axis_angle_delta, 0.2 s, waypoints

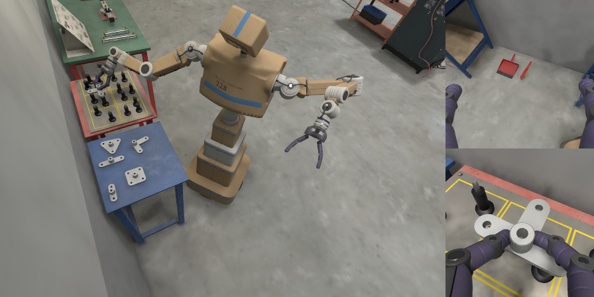R 286 -803 115, 75 -15 -64, -20 -98 0, 18, tips 0 -15 145, 0 19 146. L 368 453 369, 78 -7 -63, -15 -99 -8, 126, tips 0 75 146, 0 -74 147. Base. Camera 1045 257 1171, -56 -14 -82, -41 90 12

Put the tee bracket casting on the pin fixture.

right position: -0.1 0.1 -0.5; rotation: -0.31 -0.89 0.33 1.0; gripper: 0.3; thumb: 0.0 2.6 -1.3; index: 0.0 -4.1 -2.5
left position: -0.1 0.0 0.0; rotation: -0.67 -0.74 0.06 0.1
base: 0.0 0.0 0.0
